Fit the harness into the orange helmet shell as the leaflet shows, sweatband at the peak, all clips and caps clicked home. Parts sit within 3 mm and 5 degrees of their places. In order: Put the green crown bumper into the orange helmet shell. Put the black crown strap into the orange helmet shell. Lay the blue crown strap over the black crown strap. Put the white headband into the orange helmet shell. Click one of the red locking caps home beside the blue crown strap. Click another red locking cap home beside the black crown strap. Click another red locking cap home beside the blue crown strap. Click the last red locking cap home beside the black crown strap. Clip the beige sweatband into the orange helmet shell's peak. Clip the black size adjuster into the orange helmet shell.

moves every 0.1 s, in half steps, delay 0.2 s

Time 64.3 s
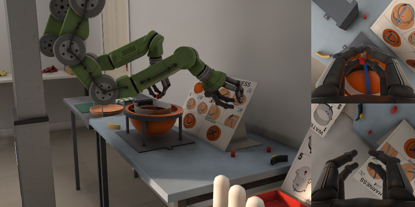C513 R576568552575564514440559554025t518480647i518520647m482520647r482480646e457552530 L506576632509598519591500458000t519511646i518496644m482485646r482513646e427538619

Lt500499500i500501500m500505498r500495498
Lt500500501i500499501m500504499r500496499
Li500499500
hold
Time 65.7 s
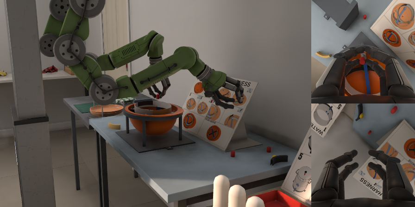C513 R576568552575564514440559554025t518480647i518520647m482520647r482480646e457552530 L506576632509598519591500458000t519511645i518496645m482485646r482513646e427538619

Lt500500501i500499500m500504499r500495498
L500500500m500504499
L502504501t500499499i500501499r500494498
L502510501t500496498i500505498m500510497r500490497
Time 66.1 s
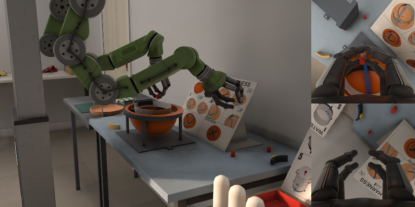C513 R576568552575564514440559554025t518480647i518520647m482520647r482480646e457552530 L506576632509598519591500458000t519511646i518496645m482485646r482513646e427538619

L500516500
L498518499i500505498
L497516501t500501500i500499500m500504498r500496498
L497514501
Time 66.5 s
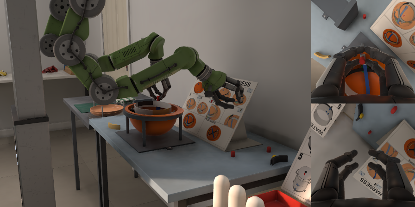C513 R576568552575564514440559554025t518480647i518520647m482520647r482480646e457552530 L507579632508598519591500459000t519510645i518497644m482485646r482512647e427539619

L497516501
L498514499t500497499i500504499m500508497r500492497
L498512499t500496499i500506498m500510497r500490496
hold
